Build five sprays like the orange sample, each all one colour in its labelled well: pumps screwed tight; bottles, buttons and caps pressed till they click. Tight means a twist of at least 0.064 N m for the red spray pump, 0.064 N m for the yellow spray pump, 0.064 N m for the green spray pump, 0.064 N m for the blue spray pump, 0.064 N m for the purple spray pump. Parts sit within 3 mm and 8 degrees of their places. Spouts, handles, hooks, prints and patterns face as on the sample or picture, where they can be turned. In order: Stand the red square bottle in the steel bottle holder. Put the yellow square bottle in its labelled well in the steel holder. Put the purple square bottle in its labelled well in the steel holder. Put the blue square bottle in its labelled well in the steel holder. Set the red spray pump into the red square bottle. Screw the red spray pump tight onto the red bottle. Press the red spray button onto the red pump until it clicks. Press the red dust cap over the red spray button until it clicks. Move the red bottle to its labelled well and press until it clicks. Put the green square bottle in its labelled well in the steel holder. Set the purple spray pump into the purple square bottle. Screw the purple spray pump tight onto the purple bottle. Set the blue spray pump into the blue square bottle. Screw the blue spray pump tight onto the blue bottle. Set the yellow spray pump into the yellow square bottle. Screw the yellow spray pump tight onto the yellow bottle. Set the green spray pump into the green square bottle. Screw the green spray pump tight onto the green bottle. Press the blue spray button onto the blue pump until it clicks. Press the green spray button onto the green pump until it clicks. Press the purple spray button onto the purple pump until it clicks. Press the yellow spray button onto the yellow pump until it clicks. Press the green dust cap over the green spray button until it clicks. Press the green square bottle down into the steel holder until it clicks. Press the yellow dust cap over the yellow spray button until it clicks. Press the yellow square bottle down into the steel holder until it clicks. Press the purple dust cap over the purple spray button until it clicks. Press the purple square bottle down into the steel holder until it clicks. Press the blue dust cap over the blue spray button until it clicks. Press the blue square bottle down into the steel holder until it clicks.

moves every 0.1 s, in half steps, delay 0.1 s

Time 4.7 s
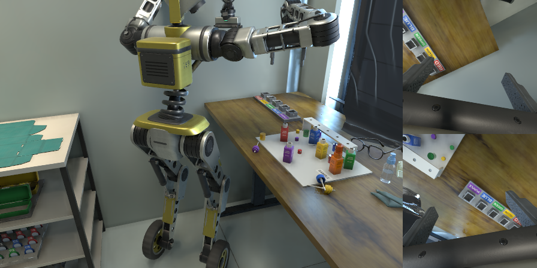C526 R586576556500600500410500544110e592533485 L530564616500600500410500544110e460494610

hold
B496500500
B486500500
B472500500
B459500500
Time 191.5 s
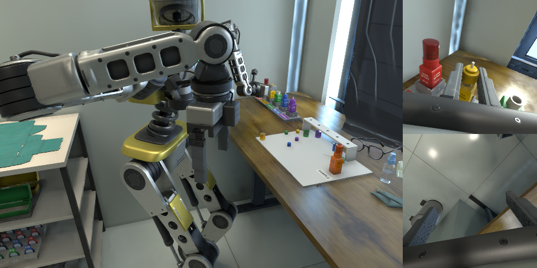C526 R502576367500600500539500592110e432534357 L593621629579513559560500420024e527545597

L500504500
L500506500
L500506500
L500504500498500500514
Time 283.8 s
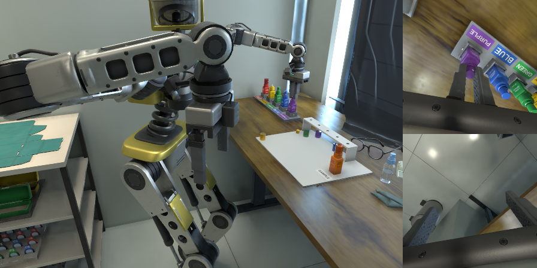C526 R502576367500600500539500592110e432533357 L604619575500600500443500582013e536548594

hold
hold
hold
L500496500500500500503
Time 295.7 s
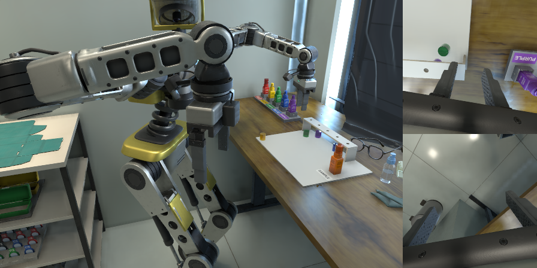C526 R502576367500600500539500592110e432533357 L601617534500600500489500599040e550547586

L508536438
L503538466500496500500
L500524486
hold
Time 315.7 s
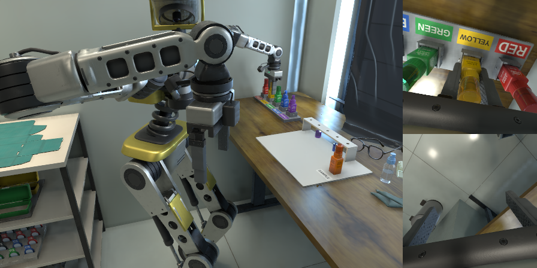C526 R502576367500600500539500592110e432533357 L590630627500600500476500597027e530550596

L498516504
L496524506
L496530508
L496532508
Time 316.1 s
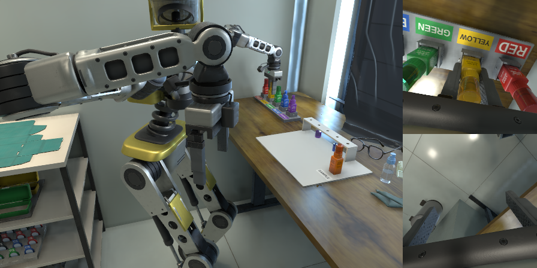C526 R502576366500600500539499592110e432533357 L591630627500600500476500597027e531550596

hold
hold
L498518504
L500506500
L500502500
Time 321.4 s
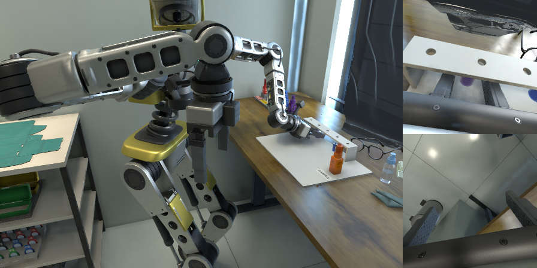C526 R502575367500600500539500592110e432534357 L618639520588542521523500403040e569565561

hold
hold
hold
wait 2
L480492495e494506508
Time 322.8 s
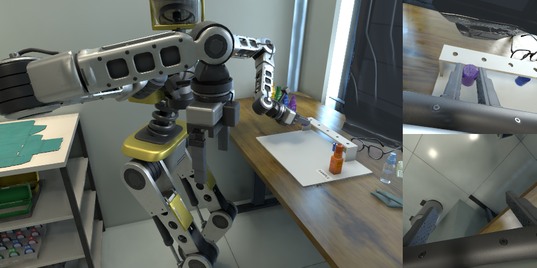C526 R502576367500600500539500592110e432533357 L603624525588543520522500402023e561561574

L508440614500506498500
L508452620500506500500
L506462622500506500500
L506476616500506500500e371466530
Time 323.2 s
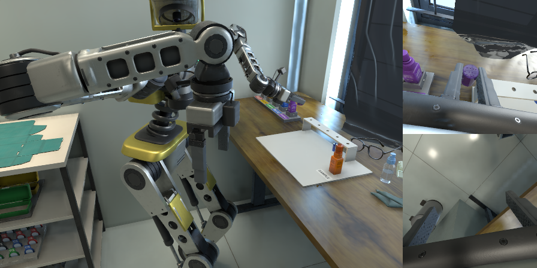C526 R502576367500600500539500592110e432533357 L604611549589543515517500401023e531548596

L505490604500506500500e399476515
L503498582500506500500e436486504
L502502556e462496501
L503504528e484498501
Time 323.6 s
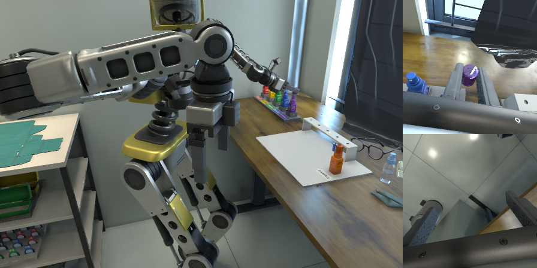C526 R502576367500600500539500592110e432533357 L605608571590542511513500401023e508542600

hold
L500502502
hold
L500502500
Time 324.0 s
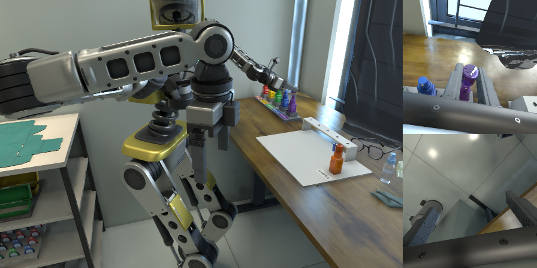C526 R502576367500600500539500592110e432533357 L605608575590543511512500401023e506542600

L500512498
L500522498
L500526498
L500526498
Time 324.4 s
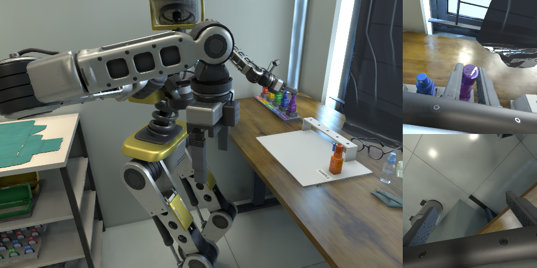C526 R502576367500600500539500592110e432533357 L605611575590542511512500401023e508543600

L500524500
L500522500
L500522502
L498520502
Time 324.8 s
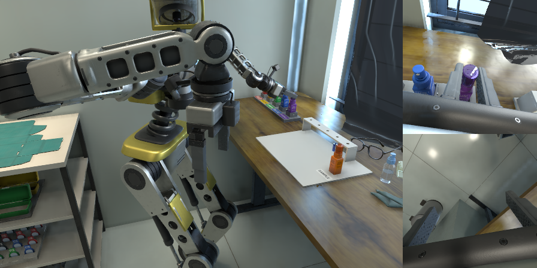C526 R502576367500600500539500592110e432533357 L605617575590542511512500401023e511545600

L496522502
L496530502500500502500
hold
L496530504
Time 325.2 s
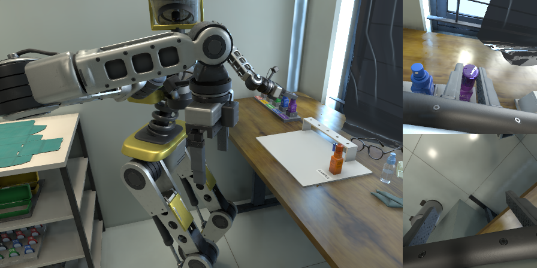C526 R502576366500600500539500592110e432533357 L605617575592539511512500401023e514546600

hold
hold
L498516502
L498506502
L500504500
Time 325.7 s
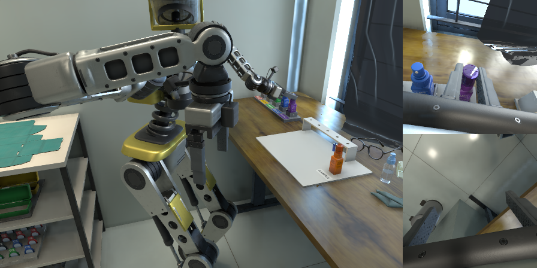C526 R502576366500600500539500592110e432533357 L605617575591539511512500401023e513546600

L498504500500500504522
hold
hold
hold
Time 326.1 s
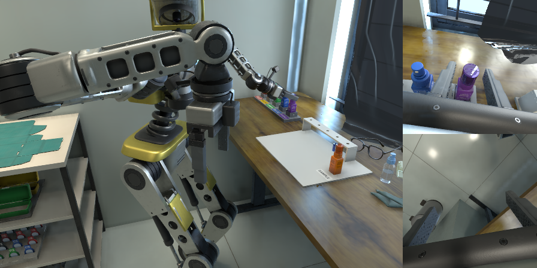C526 R502576367500600500539500592110e432533357 L605618575590542511512500401045e513546600

L500500500500500502500
L500504502498500512500
L500508502497498524500
L498510500497496532500
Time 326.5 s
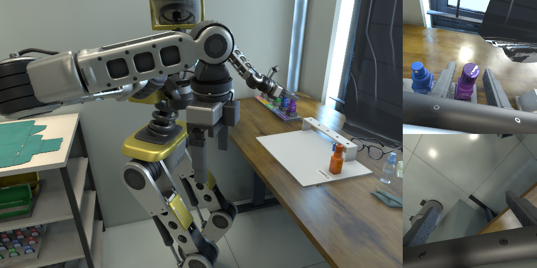C526 R502575367500600500539500592110e432533357 L605618575589545511512500401045e513545600

L498512498495496536500
L498512500495496536500
L498512500495496536500
L498512500495496536500
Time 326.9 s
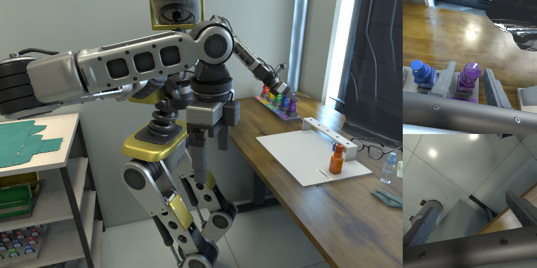C526 R502576367500600500539500592110e432533357 L605620575574566511515500401045e516539599

L498512500495496536500
L496512500493496536500
L496512498493496536500
L496512500493496536500
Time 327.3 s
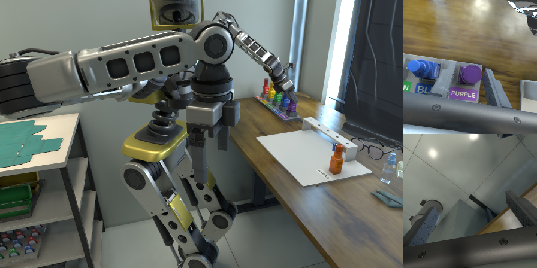C526 R502576367500600500539500592110e432533357 L605623575554584510518500402045e522536598

L496512498493496536500
L496512498493496536500
L496512498493496536500
L498510500493496534500
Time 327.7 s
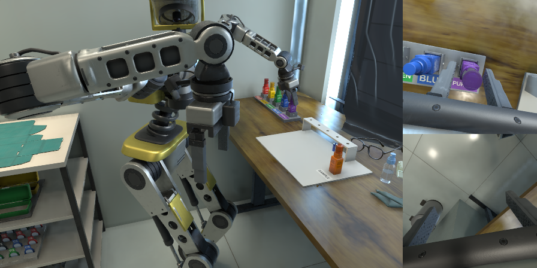C526 R502576367500600500539500592110e432533357 L604625575529595506521500402045e529540596

L498510500493496534500
L496516498493498528500
L498520498495498520500
L498514500498498512500
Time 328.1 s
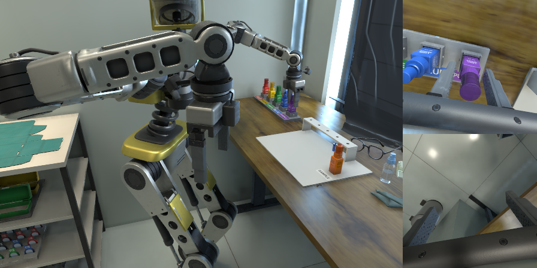C526 R502576367500600500539500592110e432533357 L603628575505600501523500403045e536546594

hold
hold
hold
L500500500500500500460
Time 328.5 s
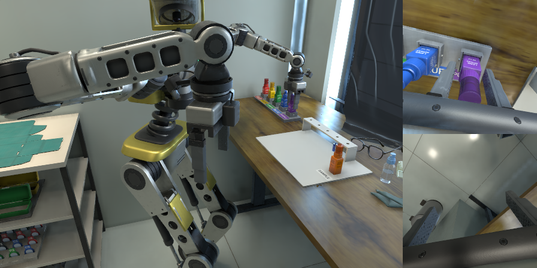C526 R502576367500600500539500592110e432533357 L603630575500600500523500403045e539548593

L500500500500500500460
L500500500500500500470
hold
L500504500
L500510500
L498516500
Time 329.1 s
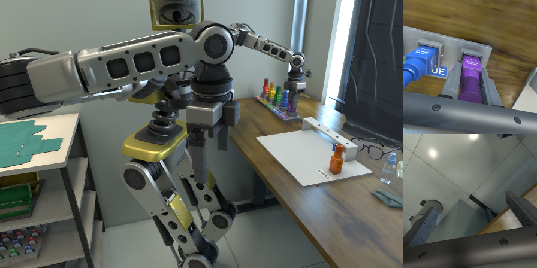C526 R502576367500600500539500592110e432533357 L603630575500600500523500403027e539548593

L498522500
L498530500
L496536500
L496538500
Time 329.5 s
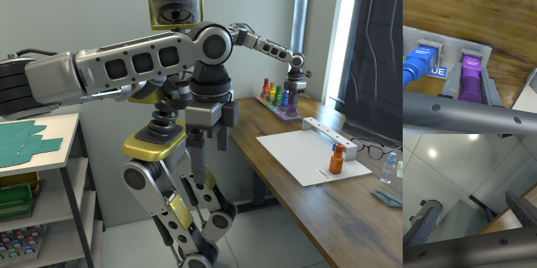C526 R502576366500600500539500592110e432533357 L603630575500600500524500403027e539548593

hold
L496538500
hold
hold
L498520500
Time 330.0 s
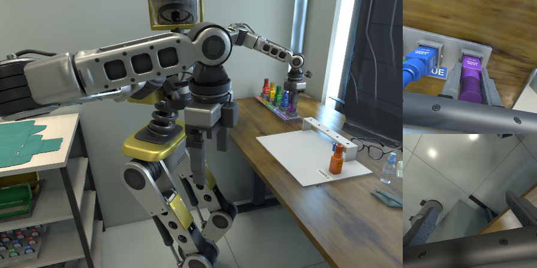C526 R501576366500600500539500592110e432533357 L603630575501600500524500403027e539548593

L500504500
L500500500
L500500500500500500517
hold
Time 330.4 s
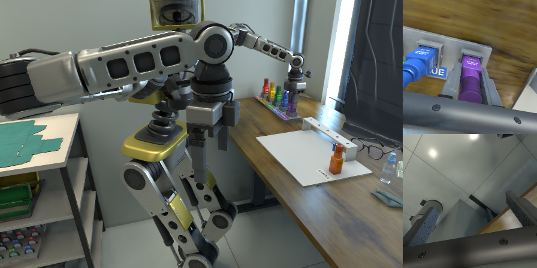C526 R502576367500600500539500592110e432533357 L603630575500600500524500403027e538548593

hold
hold
L500496500
L500474500
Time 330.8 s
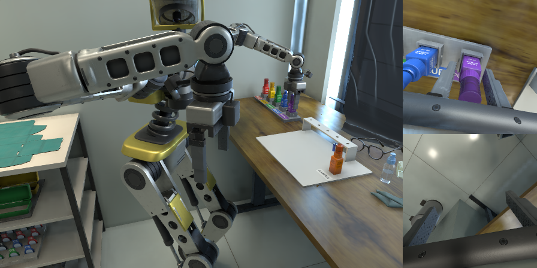C526 R502575367500600500539500592110e432533357 L603630575500600500524500403044e538548593

L500446500
L500422498
L500414488502500498496
L506438448505500484500
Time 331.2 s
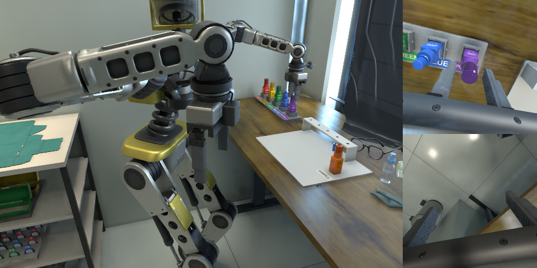C526 R502575367500600500539500592110e432533357 L603617574501600500524500403042e536545594

L509472408507500470500
L512496384509500462500
L512508376509500460500
L512514376507500460500
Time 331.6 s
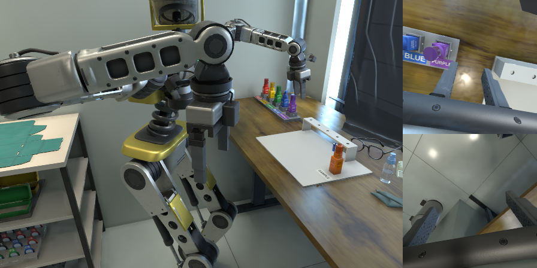C526 R502575367500600500539500592110e432533357 L605611554523597507524501403040e535544594

L512514378507500460500
L512514378509500460500e569562454
L512512378509500460500e578568434
L512510378509500458500
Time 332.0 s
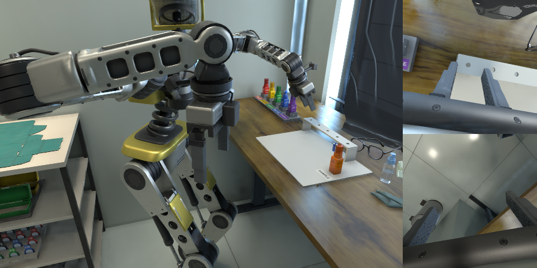C526 R502575367500600500539500592110e432533357 L608614527551585513523501403040e548555587

L510512378509500458500
L510522380509500460500
L510532386507500462500
L507548406507500468500
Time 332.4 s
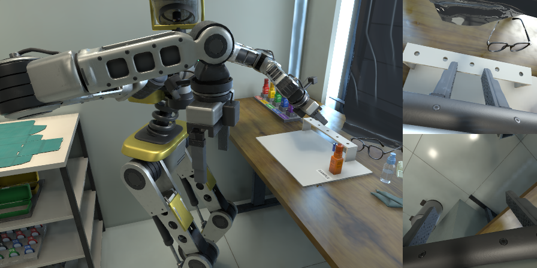C526 R502576367500600500539500592110e432533357 L610618501573566518524501403040e563573566

L502560430505502476500
L501558460502502486500
L501546484
L500526496
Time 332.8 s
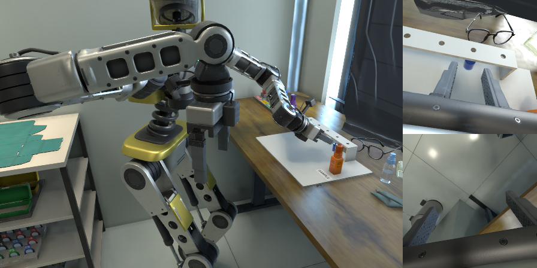C526 R502576367500600500539500592110e432533357 L611630488582553520524500403040e566585549

L500510498
L500502500500500500500
hold
L502502502
L516510507
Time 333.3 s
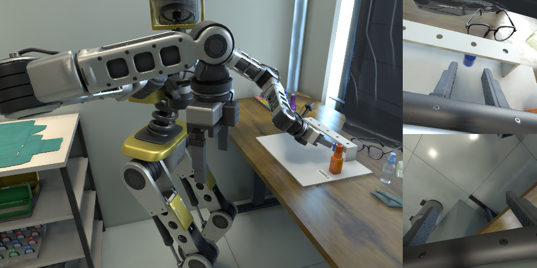C526 R502576367500600500539500592110e432533357 L611632488582553520523500403040e565587548

L532520511
L540524511
L540524509
L534522507
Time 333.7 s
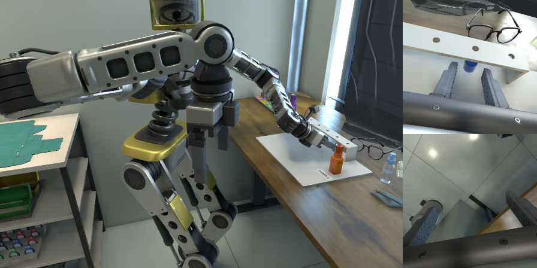C526 R502576367500600500539500592110e432533357 L617635490582553520524500403040e565587548

L526518505e506496496
L514510504
hold
hold
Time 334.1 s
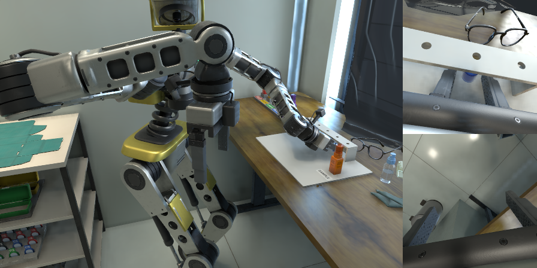C526 R502576367500600500539500592110e432534357 L622639491582553520523500403040e566586547

L500498500500500500460
hold
hold
hold
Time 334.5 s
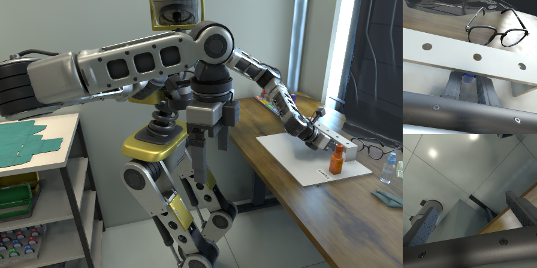C526 R502576367500600500539500592110e432534357 L622639491582553520523500403023e566586548

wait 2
L482496495
L464494491
L452496488
L452496488
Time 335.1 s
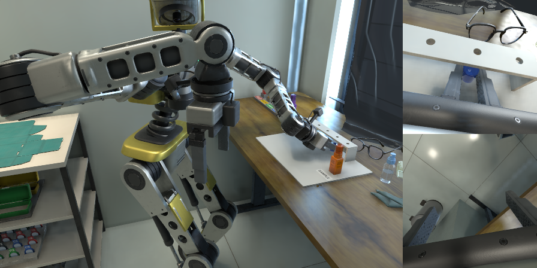C526 R502576367500600500539500592110e432534357 L619638490582553520523500403023e566586548

L462478493
L476456503
L489432530
L494420558
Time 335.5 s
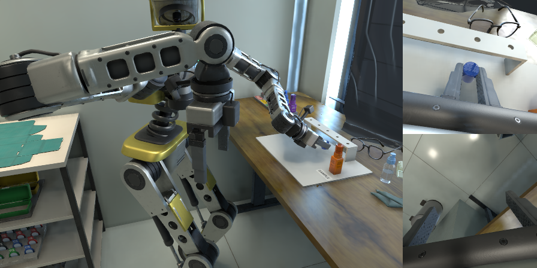C526 R502576367500600500539500592110e432534357 L610633489582553520523500403023e565587548

L493426586
L491442604
L490458616
L490468622
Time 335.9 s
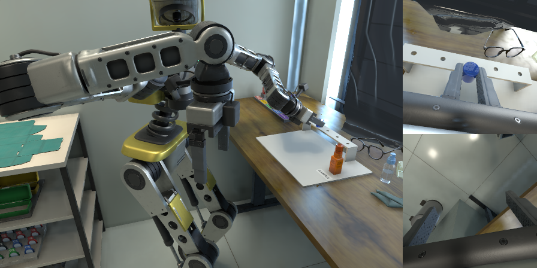C526 R502576367500600500539500592110e432534357 L609618506582553520523500403023e562575567

L490472624
L490474624
L490478624
L490480626
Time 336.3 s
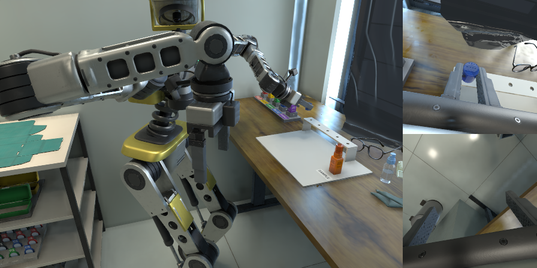C526 R502576367500600500539500592110e432534357 L606611533582553520523500403023e546557588

L488484626
L488488626e407410523
L490492628e414428511
L490496626e424444504
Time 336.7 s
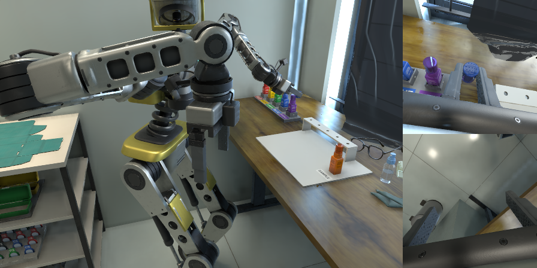C526 R502576367500600500539500592110e432534357 L603608560582553520523500403023e525536597

L488502616
L489504600
L492506576
L494506554
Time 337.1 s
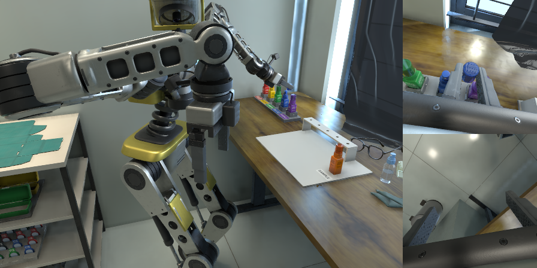C526 R502576367500600500539500592110e432533357 L601608585582553520523500403023e511526597

L497504528
L500500510
hold
hold
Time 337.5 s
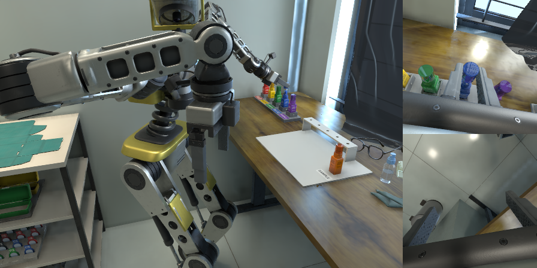C526 R502576367500600500539500592110e432533357 L600609593582553520523500403023e508526597

hold
hold
hold
L500502498
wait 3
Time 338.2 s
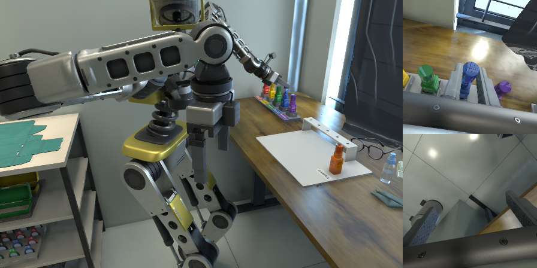C526 R502576367500600500539500592110e432533357 L600609592582553520523500403023e509526597

L500510500
L500524500
L500528500
L500526500
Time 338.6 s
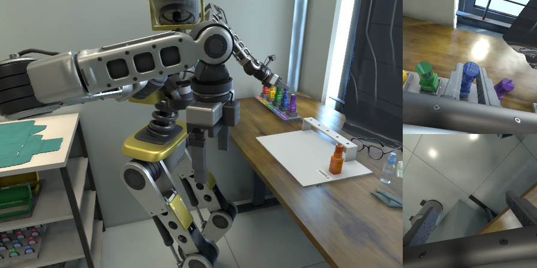C526 R502576367500600500539500592110e432533357 L600612592582553520523500403023e510528598

L500524500
L500524498
L500522500
L500520500
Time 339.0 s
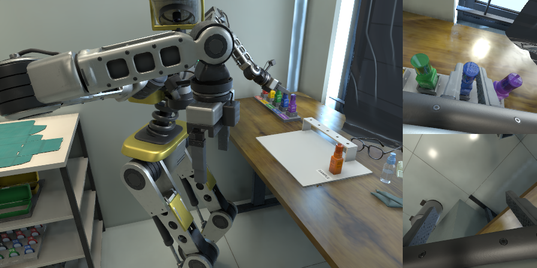C526 R502576367500600500539500592110e432533357 L600617592583553520524500403023e513531598

L498522498
L496530498
L498530498498502504500
hold
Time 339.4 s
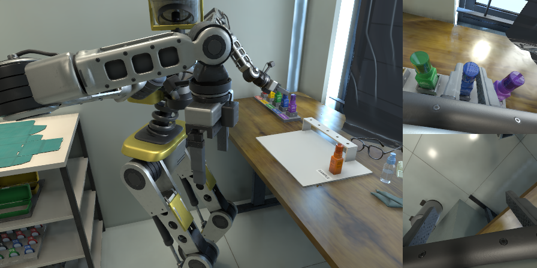C526 R502576366500600500539500592110e432533357 L600618592584550521524501403023e514533599

hold
L500516500
L502504500
L502502500
